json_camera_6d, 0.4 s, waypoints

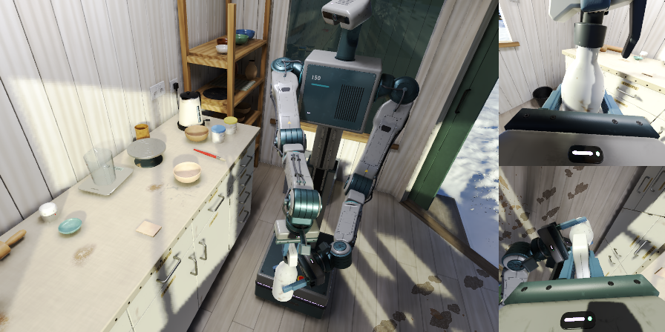R 118 244 849, -6 74 67, -99 3 -12, 23. L 99 349 912, -94 30 -18, -33 -55 77, 64. Camera 919, 5 -82 -57
{"right": {"position": [0.118, 0.244, 0.849], "rotation": [0.110, 0.676, -0.729, -0.992, 0.027, -0.125], "gripper": 0.023}, "left": {"position": [0.099, 0.349, 0.912], "rotation": [-0.130, -0.776, -0.617, -0.328, -0.554, 0.766], "gripper": 0.064}}

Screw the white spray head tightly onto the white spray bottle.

{"right": {"position": [0.118, 0.244, 0.848], "rotation": [-0.256, 0.648, -0.717, -0.967, -0.181, 0.181], "gripper": 0.000}, "left": {"position": [0.099, 0.348, 0.912], "rotation": [-0.123, -0.785, -0.607, -0.336, -0.542, 0.770], "gripper": 0.054}}
